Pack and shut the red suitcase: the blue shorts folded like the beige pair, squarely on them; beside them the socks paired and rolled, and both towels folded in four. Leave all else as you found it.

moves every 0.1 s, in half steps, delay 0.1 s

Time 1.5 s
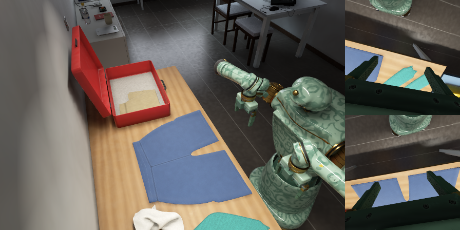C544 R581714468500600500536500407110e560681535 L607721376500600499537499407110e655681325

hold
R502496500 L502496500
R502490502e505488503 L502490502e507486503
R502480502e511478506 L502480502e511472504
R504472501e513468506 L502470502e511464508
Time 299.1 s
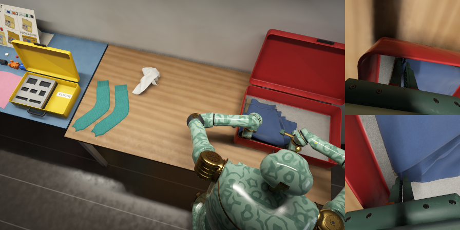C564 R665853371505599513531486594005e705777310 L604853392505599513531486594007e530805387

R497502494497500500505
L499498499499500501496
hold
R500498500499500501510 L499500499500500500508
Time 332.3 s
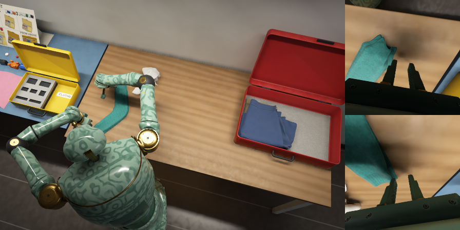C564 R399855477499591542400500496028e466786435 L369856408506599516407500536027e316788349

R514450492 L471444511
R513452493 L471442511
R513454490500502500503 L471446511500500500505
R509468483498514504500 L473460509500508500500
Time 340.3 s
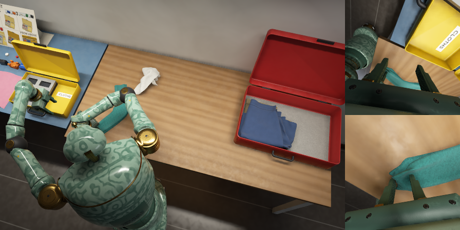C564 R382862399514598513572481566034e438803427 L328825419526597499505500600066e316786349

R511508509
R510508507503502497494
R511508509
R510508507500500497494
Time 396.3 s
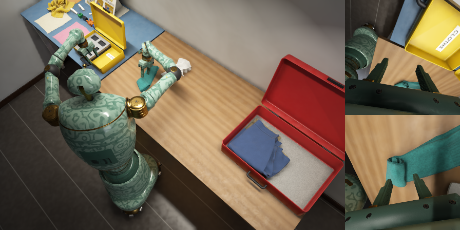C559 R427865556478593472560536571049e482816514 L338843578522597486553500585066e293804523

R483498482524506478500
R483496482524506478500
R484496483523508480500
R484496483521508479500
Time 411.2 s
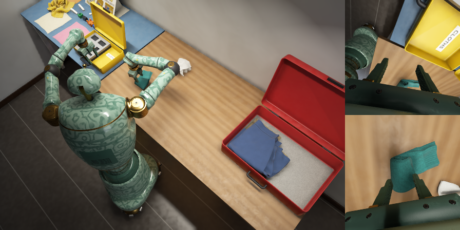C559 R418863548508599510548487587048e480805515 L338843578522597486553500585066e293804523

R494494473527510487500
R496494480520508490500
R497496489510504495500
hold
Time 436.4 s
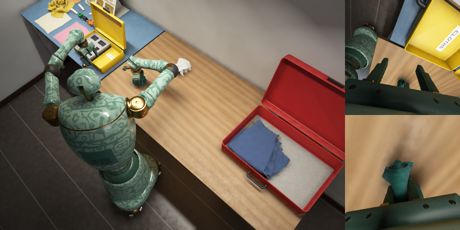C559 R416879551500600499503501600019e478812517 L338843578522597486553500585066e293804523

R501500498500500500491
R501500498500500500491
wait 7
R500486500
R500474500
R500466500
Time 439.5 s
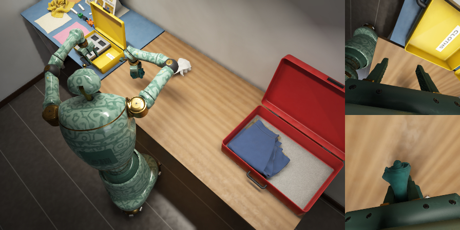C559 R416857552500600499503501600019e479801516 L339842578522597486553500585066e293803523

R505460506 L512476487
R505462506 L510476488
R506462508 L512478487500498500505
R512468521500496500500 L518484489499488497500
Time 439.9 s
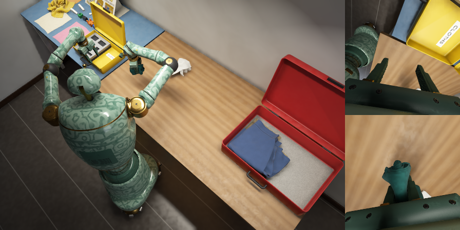C559 R417849553500600499503501600019e479796515 L341837576522597486553500585066e293800522

R518476535500490500500 L526490491499474496504
R521480540501488498500 L528494492499468496500
R522482543501486498500 L528494492499468496505
R522480543502486501500 L528494490500468494500
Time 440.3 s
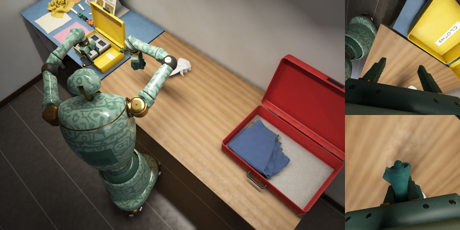C559 R420843560500600499497501600019e477793515 L346835574525596490539499592075e292799522

R522480543502488501500 L528496492498466493504
R521482540501488498500 L526496491497466495500
R520482542501486498500 L528494492499468496505
R520480542500486500500 L526494491500468494500
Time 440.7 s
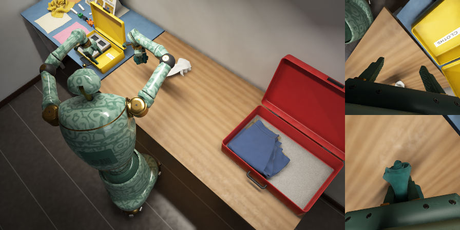C559 R425839569500600499488501599019e474790517 L352834572531595496514499599084e289798521

R522478543502486501500 L526494491500468494505
R521480540503486499500 L526494491499468496500
R521482540501486498500 L528494492499468496504
R522480543501486498500 L528494492500466494500e499484497
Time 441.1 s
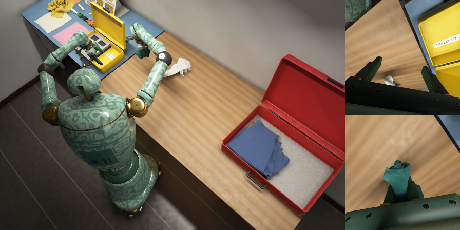C559 R429835578500600499478501598018e469788519 L358833571534594504490499599094e288797520

R519480539501488498500 L524496491498470493500e499484497
R512486523502492501500 L515496492499482497500
hold
hold
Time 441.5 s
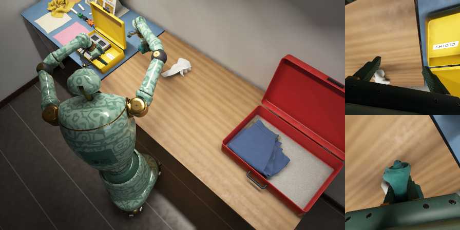C559 R433832586500600499471501596018e463786521 L363832570535593511469500595098e288794520

hold
hold
R501500498500498500500
hold
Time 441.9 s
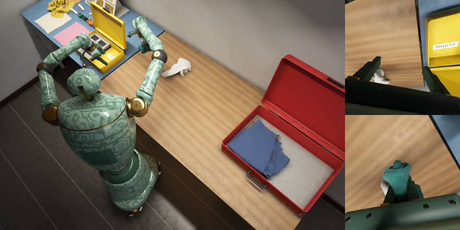C559 R433832586500600500470500595018e464786521 L363832570535593511469500595098e288794520

L498500499
hold
L499498497
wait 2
B499498497
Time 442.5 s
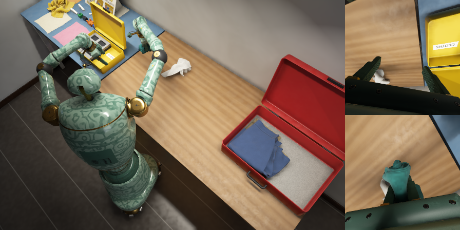C559 R433832586500600500470500595018e464786521 L363832570535593511469500595098e288794520

B496493489
R503498499500498500500 B491485478
B486477467
B482471456
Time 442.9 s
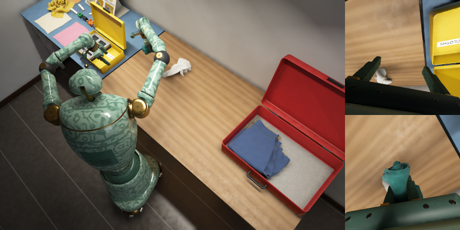C559 R441832583500600499473501596018e470786516 L370833569536593510473500596098e294794521

B478465447
B475460440
B473457435
B472456432
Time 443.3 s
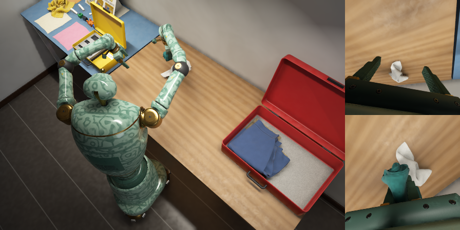C559 R480832562500600500487500599018e498786492 L408832558537593504487500599098e325794523

B471455432
B472456434
B474459438
B477463444
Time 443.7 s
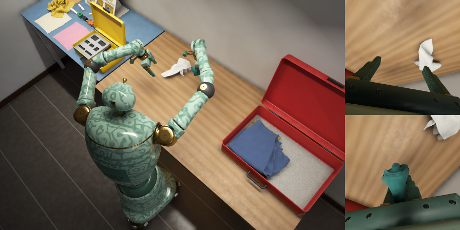C559 R526832525499600500507500600018e529786454 L454832537536593497508500600098e366794519

R496498501498504499500 B480468451
B484474461
R496498501 B489481472
B494489485
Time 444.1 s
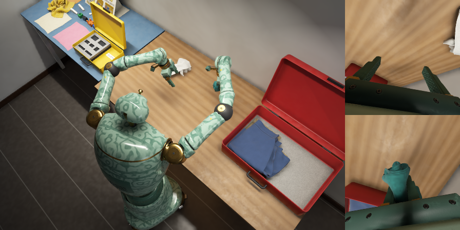C559 R554832493499600500523501597018e546786422 L485832515535593492522500598098e394794511

hold
B500499499
B500500499
B500499498
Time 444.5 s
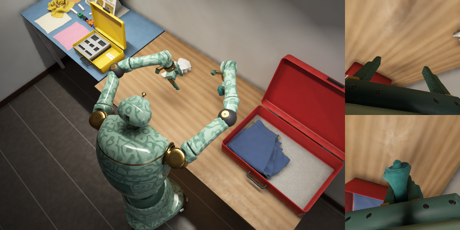C559 R558832487499600499525501597018e549786416 L490832511535593491525500597098e400794509

B500497496
B501497496
B501497495
B501496494
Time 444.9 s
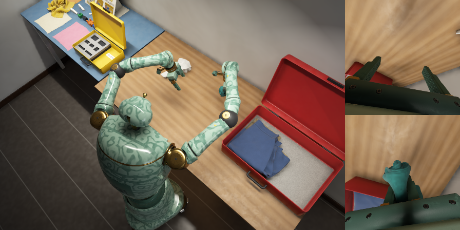C559 R560832485499600499526501596018e550786414 L492832509535593490526500597098e402794508

B500494493
B500494492
B501494491
B501493490
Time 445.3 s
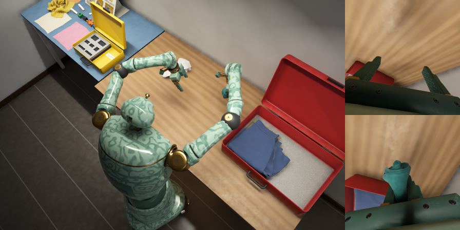C559 R564832481499600499528501596018e553786411 L497832507535593490528500596098e407794508

B500492490
B500492489
B501491489
B501491488
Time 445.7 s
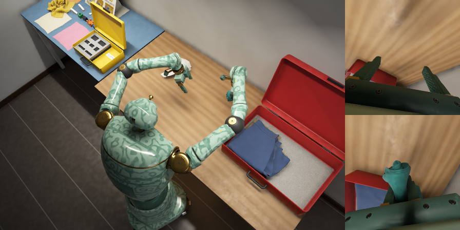C559 R570832475499600499531501595018e557786405 L504832503535593489531500595098e413794507

B501491487
B501490487
B501490487
B500490486
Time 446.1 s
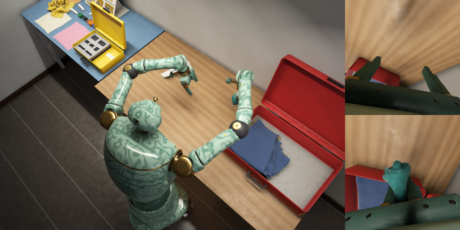C559 R577832468499600499535501594018e561786398 L512832498534593487534500594098e422794505

B500489486
B501489486
B501489485
B501489485
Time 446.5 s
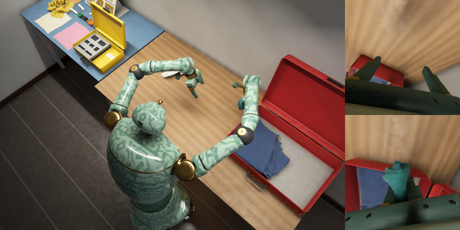C559 R585832459499600499539501592018e566786390 L521832492534593486538500592098e431794503

B501489485
B501489485
B501489486
B501489486
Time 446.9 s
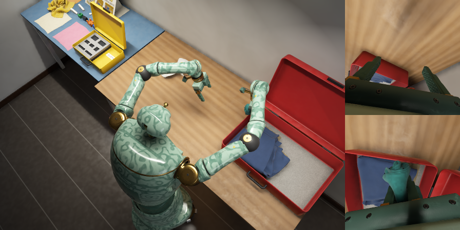C559 R593832450499600499543501590018e571786382 L530832486533593484542500591098e441794500

B501489485
B500490485
B500490486
B501490487
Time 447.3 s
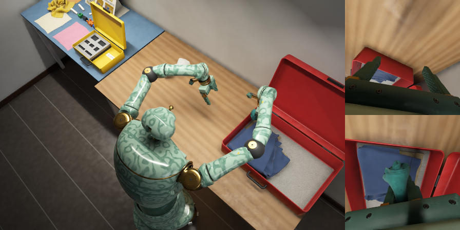C559 R600832440499600499547501588018e575786373 L539832479532593483546500589098e451794497

B501490487
B501490487
B501491488
B501491488
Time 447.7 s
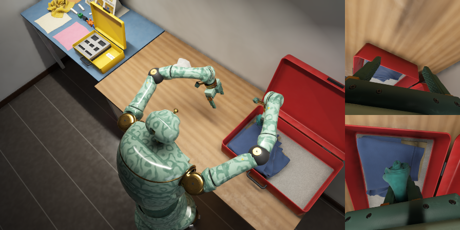C559 R606832431499600499550501587018e579786365 L547832472532593482550500587098e459794494

B500492489
B500492490
B501493490
B501494491
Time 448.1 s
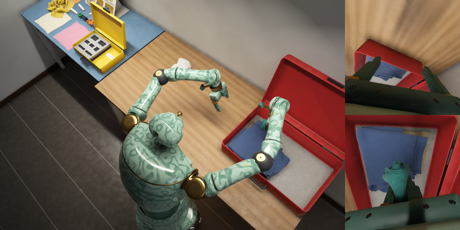C559 R611832423499600499553501585018e581786358 L553832466531593481553500585098e466794491

B500494492
B500494493
B501495493
B501496494
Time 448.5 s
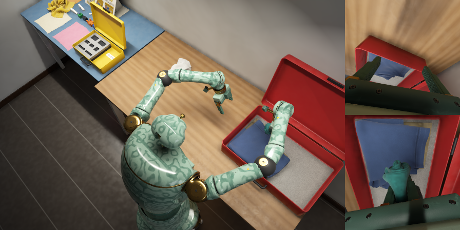C559 R614832417499600499555501583018e583786353 L557832462531593480555500584098e471794489

B500497496
B500497496
hold
B500498498
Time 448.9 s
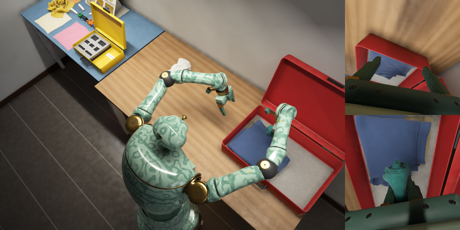C559 R616832414499600499556501583018e584786350 L560832459530593479556500583098e474794488

hold
B500496494
B501485480
B502472463
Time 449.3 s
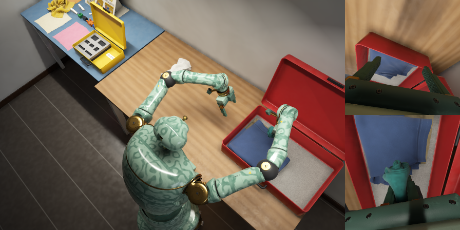C559 R617832412499600499557501582018e585786348 L561832458530593479557500582098e476794486

B502462449
B501458443
B501460446
B502468457
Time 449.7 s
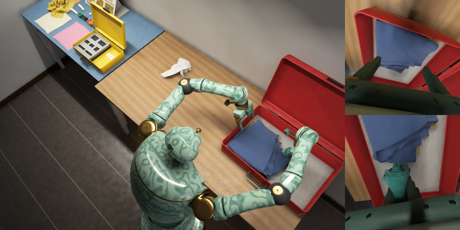C559 R634832377499600500568501573018e592786319 L585833430527593475568500574098e504794471

B501480473
hold
hold
hold
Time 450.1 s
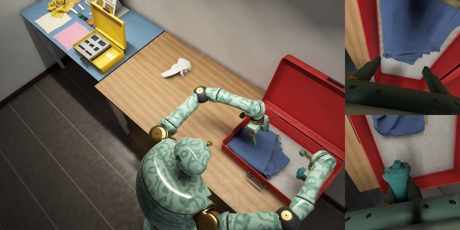C559 R641832354499600500574501567018e594786300 L596832411524593473574500568098e520794459

hold
hold
hold
hold
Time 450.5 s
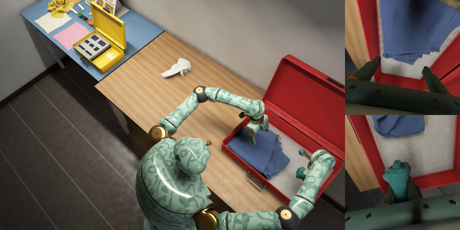C559 R641832354499600500574501567018e594786300 L596832411525593473574500568098e519794459

hold
hold
hold
hold
R500520494499502502500
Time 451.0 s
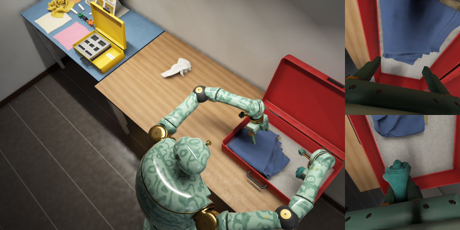C559 R640832354499600500574501567018e594786300 L596832412525593473574500568098e519794459

R501544490497502503500
R502554488497502503500
R502554488497500503500
R500552487497500503500
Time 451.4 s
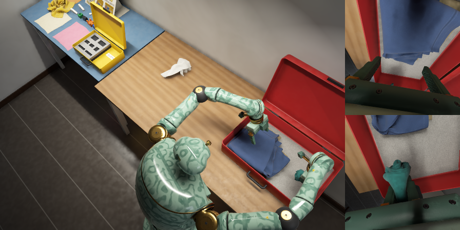C559 R641840353497600498574503567018e595790299 L596832412525593473574500568098e519794459

R500550487497502503500
R502552486497502503500
R502552486497502503500
R502552488494502505500
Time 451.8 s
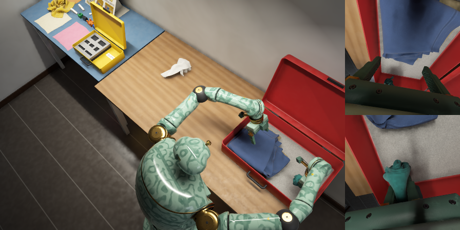C559 R642851350495600496574507567018e597796298 L596832412525593473574500568098e519794459

R501548490
R500530494497500501500
hold
hold
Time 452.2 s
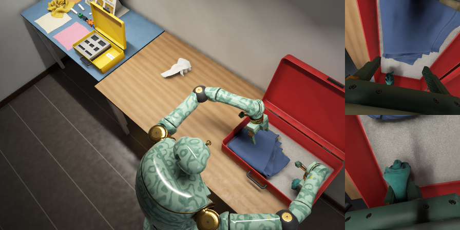C559 R642861348492599493574510567018e597801299 L596832412525593473574500568098e519794459

hold
R498498499
hold
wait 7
R496510492497502503500
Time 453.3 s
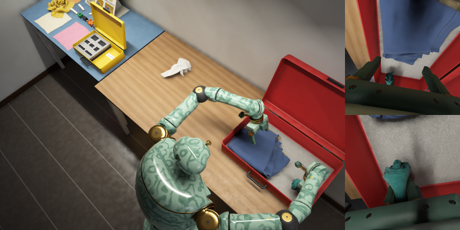C559 R642861348492599493573510567018e597801299 L596832412525593473574500568098e519794459

R492522487496502505500
R490528484494500506500
R492526485494500506500
R492526485494502506500
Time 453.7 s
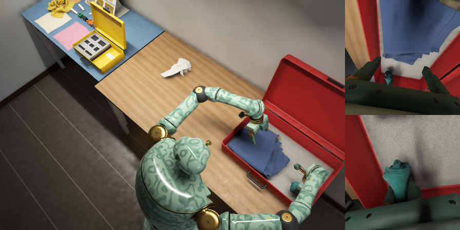C559 R641866346489599490573515567018e598802299 L596832412525593473574500568098e519794459

R490526484494502505500
R490522486497500503500
R490516491497500503500
R490514493
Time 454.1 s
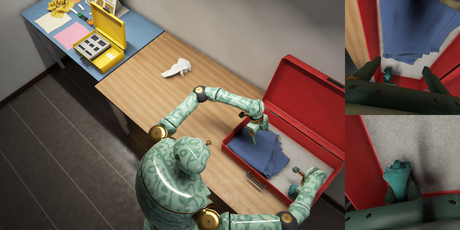C559 R639871343486598487572519566018e598805298 L596832412525593473574500568098e519794459

R490514493
R490516491499502502500
R490514491497502503500
R490514493
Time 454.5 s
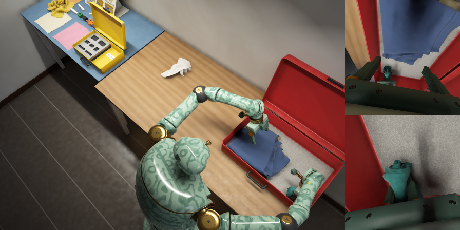C559 R638875341485598486572521566018e598807297 L596832412525593473574500568098e519794459

R490514493497500503500
hold
hold
R498502499
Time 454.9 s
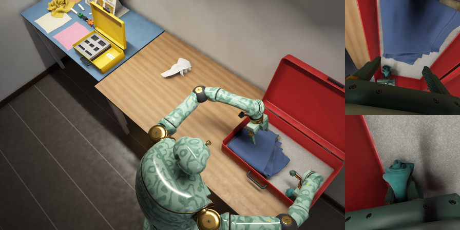C559 R636877340483597485572523566018e598808296 L596832412525593473574500568098e519794459

hold
R498502499500502500505
hold
R500500500500500500515
R502500501500498500506
R501498503501500498503
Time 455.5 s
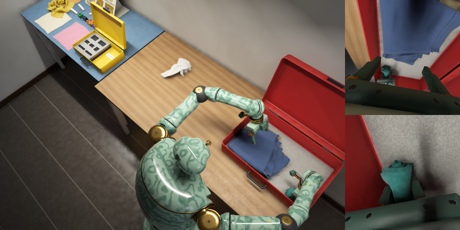C559 R636877340483597485572523565031e598808296 L596832412525593473574500568098e519794459

R501496503
R501496503503500499512
hold
R500498500500500500512
